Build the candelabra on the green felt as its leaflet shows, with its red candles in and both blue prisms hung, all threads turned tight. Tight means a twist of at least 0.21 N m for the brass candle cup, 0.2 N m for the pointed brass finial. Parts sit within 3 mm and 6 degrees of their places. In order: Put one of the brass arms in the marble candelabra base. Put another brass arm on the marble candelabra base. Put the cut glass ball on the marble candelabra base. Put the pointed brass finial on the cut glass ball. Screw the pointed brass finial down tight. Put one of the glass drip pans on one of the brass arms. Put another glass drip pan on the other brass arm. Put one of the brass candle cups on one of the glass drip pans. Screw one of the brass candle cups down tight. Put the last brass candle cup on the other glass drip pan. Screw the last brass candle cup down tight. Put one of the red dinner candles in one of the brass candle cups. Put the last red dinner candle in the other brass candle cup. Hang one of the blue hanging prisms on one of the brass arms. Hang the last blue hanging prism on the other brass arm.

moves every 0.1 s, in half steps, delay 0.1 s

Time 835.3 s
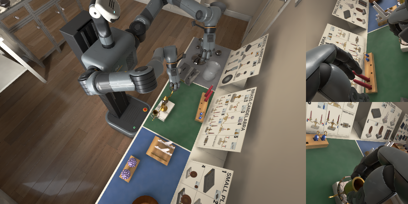C563 R529702384499600498521498402021t516527624i525565624m506565625r487542557e486618336 L572668418505600502494498600039t517481624i526426625m506425625r487460566e511626503

Rt501507498i500496500m500496498
R499498502
R499498502500494500500t501505499i500498500m500497499
R500498500500478500500t500501500i500499499m500499500
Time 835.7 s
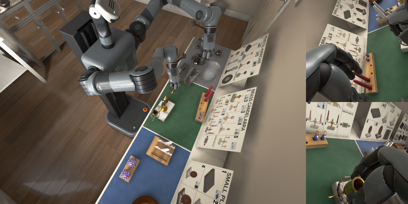C563 R529702384498600497521498402022t516527623i525565625m506565625r486543556e486618337 L573667417505600502494498600039t517481624i526426625m506425625r487460566e511626503

R500498500502454501500t500499500i500501499m500501500
R498500499501426503500t500499500i500501499
R497500501501406503500t500498500i500502500m500502500e470476439
R497500501501398503500t500498500i500503500m500502500
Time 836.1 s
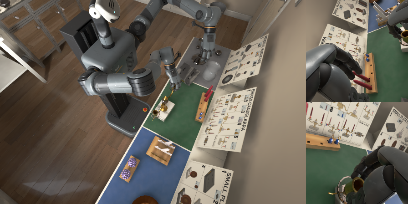C563 R529702384498600497553499415025t517525624i525566624m506567625r486543556e484616331 L573667417505600502494498600039t517481624i526426625m506425625r487460566e511626503

R498498499501396503500t500497500i500503500m500503500
R496500498502396505500t500498500i500501500m500503500r500499502e449500415
R496502498502396505500t500499500i500501501r500499505
R498500499503398503500r500499505e447506430
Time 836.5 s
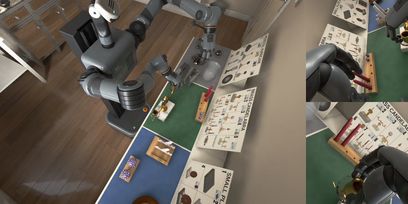C563 R529701384498600497597501476030t517522624i526569624m506570625r486543556e475613314 L572667417505600502494498600039t517481624i526426625m506425625r487460566e510625503

R499500497503400503500r500499505
R499500497503406503500t500501500i500501500r500499505e463486473
R501502498503414503500r500499505e477452514
R503500499503430503500
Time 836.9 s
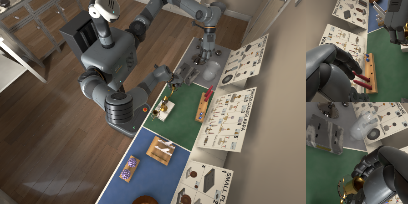C563 R528702384498600496587504549031t516522624i526570625m506571625r487541563e466613303 L572667417505600502494498600039t517481624i526426625m506425625r487460566e510625503

R504496500502448501500e497454538
R504496500502458501500e504504502
R500500500501460503500e511556463
R499502497499456502500e515590445
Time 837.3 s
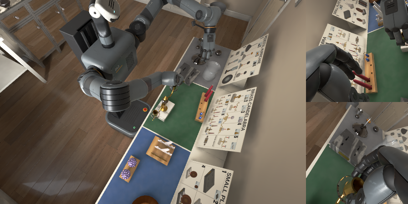C563 R529701384499600497558503581031t517523624i526571625m506571625r487541566e465605309 L572667418505600502494498600039t517481624i526426625m506425625r487460566e511625503

R500500496499440502500e521624446
R501500498501424503500
R501500498500414504500
R502500501500404504500
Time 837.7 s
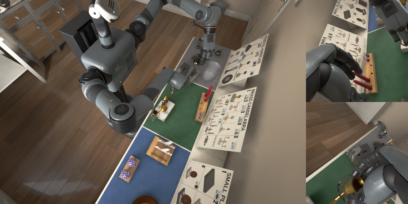C563 R529702383499600497518503598031t517523624i526571625m506571625r487541566e469628299 L572667417505600502494498600039t517481624i526426625m506425625r487460566e510625503

R501500503500398504500e561556556
R502500501500396504500
R502500501501418503500e547520564
R499500502499460502500
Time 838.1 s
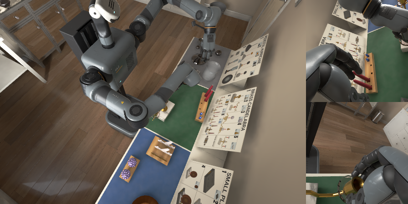C563 R529701383498600498447501585031t517523624i526571625m506571625r487541566e480642309 L573667417505600502494498600039t517481624i526426625m506425625r487460566e510625503

R498500499
hold
hold
hold
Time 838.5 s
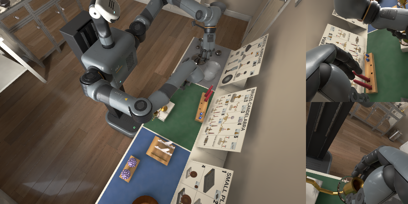C563 R529701383498600498433500574031t517523624i526571625m506571625r487541566e483642313 L572667417505600502494498600039t517481624i526426625m506425625r487460566e511626503

R502500501500506500500t500503500i500497500m500496500
R500500500500516500500t500505500i499494500m500494500
R498500499499532497500t500505500m500494500
R498500499499550497500t500505500i499494500m500494500
